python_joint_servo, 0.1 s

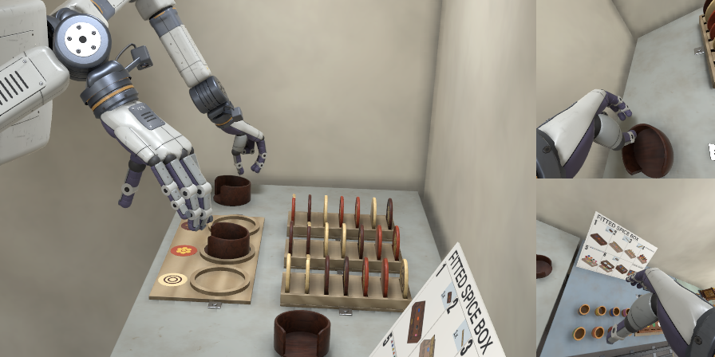R joints 74 46 -53 108 -124 95 -132, 586 -216 1137, 0 0 -100, 100 0 0, 96, tips 15 -12 123, 21 106 124, 4 106 125, -13 107 122, -28 104 102. L joints 30 112 -85 111 23 -32 117, 263 658 877, 0 0 -100, -52 -85 0, 26, tips 15 -26 125, 24 -67 125, 6 -68 125, -10 -40 66, -22 -39 59. Torso joints 739. Base. Camera 1105 -1005 1511, -40 85 -33, 90 44 2
right.servo_j([1.297, 0.802, -0.919, 1.878, -2.160, 1.655, -2.299])
right.gripper.move(0.096)
right.move_thumb(0.015, -0.012, 0.123)
right.move_index(0.021, 0.106, 0.124)
right.move_middle(0.004, 0.106, 0.125)
right.move_ring(-0.013, 0.107, 0.122)
right.move_little(-0.028, 0.104, 0.102)
left.servo_j([0.526, 1.959, -1.492, 1.931, 0.407, -0.560, 2.046])
left.gripper.move(0.026)
left.move_thumb(0.015, -0.026, 0.125)
left.move_index(0.024, -0.067, 0.125)
left.move_middle(0.006, -0.068, 0.125)
left.move_ring(-0.010, -0.040, 0.066)
left.move_little(-0.022, -0.039, 0.059)
torso.move(0.739)
base.move(0.000, 0.000, 0.000)

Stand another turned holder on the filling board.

left.servo_j([0.541, 1.929, -1.522, 1.913, 0.364, -0.561, 2.073])
left.gripper.move(0.027)
left.move_little(-0.021, -0.039, 0.059)
